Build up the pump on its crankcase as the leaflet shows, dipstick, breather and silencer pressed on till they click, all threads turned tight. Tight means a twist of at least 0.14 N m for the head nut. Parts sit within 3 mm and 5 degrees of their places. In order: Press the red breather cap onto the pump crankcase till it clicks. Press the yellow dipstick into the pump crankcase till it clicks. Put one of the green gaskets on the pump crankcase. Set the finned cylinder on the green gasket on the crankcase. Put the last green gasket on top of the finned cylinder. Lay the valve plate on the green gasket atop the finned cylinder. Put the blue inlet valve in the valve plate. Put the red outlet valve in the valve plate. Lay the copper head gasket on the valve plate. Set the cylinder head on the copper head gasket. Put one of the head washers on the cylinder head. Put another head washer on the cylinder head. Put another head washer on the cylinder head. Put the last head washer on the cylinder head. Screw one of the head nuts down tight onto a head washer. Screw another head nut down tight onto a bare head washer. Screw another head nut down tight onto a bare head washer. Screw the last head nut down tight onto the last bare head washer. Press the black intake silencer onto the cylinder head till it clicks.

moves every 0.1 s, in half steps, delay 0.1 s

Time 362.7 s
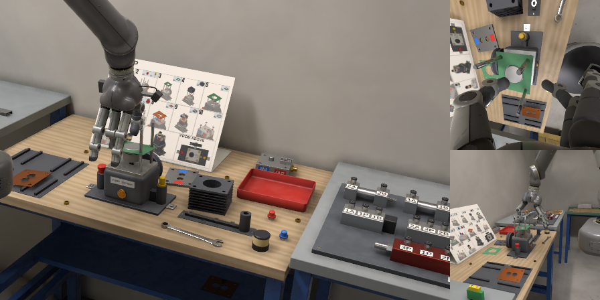C523 R452655630507598518467519408101t500439678i530605671m500563680r470605671e385522577

Ri500485507r500485507
Rt500485497m500514498
hold
Rm500504499
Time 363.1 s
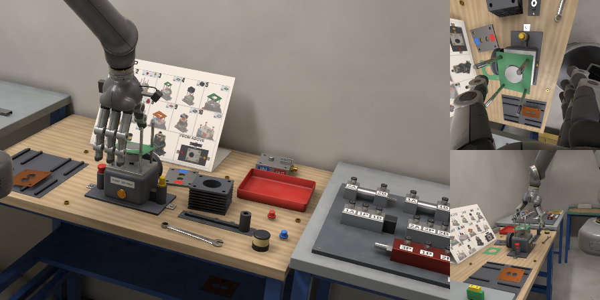C523 R452655630507598518467519408152t500409677i530590678m500590679r470590678e385522577

R500492500t500506499i500492500m500491499r500491500
R500480500t500511500i500488500m500488500r500487500
R506460499t500511499i500489500m500490499r500488500
R516440501t500509499i500489499m500489499r500489499
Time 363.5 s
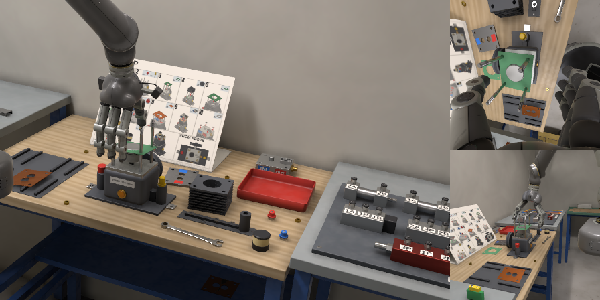C523 R453651630507598518467519408137t500419676i530579678m500579678r470577678e384521574

R535432505498498502500t500507500i500489500m500489500r500488500
R559436507494496503500t500506500i500489500m500489500r500495500
R583456508490496503500t500507500i500495500m500495500r500494500
R599480511490494503500t500507499i500496500m500496500
